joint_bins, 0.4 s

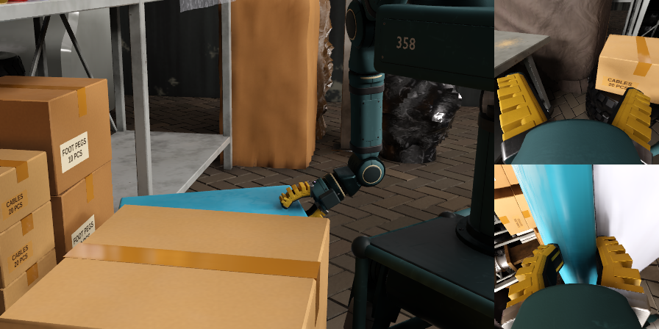R joints 112 102 3 53 -89 -64 98, 23 -579 359, 77 -39 -51, -45 23 -86, 40. L joints 84 63 9 126 85 65 -39, 325 332 673, 91 -38 -15, -41 -89 -19, 87. Torso joints 8. Camera 888 541 886, -53 -80 -28, -83 55 0

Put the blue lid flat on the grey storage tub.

124 144 124 101 126 130 141 152 128 128 128 128 128 128 127 254 128
